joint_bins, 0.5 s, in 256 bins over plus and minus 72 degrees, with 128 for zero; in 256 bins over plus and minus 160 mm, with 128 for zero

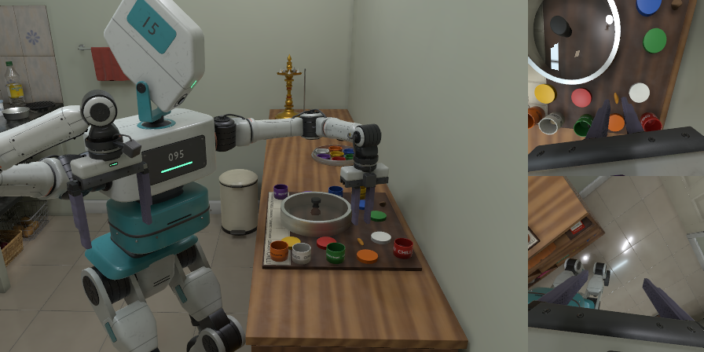R joints 132 63 -91 122 -53 109 -115, 300 -261 1024, 0 0 -100, 0 -100 0, 128. L joints 86 67 -77 92 -91 99 -8, 466 413 849, 0 0 -100, 54 84 0, 27. Torso joints 242. Base. Camera 1118 -648 1491, -65 66 -38, 71 70 -1

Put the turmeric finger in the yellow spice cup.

128 128 128 128 128 128 128 255 116 126 124 127 122 113 129 54 128 128 128 128
